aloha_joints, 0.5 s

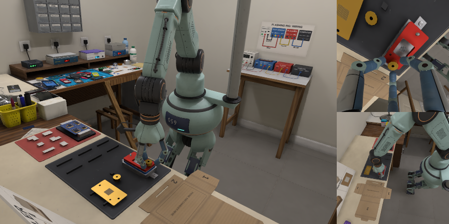R joints -18 32 103 -5 37 -164, 450 157 51, 0 0 -100, -99 -10 0, 37, tips 0 -27 147, 23 13 147, -23 13 146. Torso joints 255. Base. Camera 929 559 514, -75 -52 -41, -59 80 6
[-0.322, 0.553, 1.806, -0.085, 0.640, -2.857, 0.26, 0.000, -0.027, 0.147, 0.023, 0.013, 0.147, -0.023, 0.013, 0.146, 0.255, 0.000, 0.000, 0.000]

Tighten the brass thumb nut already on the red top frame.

[-0.321, 0.555, 1.806, -0.085, 0.638, -2.856, 0.10, 0.000, -0.014, 0.147, 0.012, 0.007, 0.147, -0.013, 0.008, 0.146, 0.255, 0.000, 0.000, 0.000]
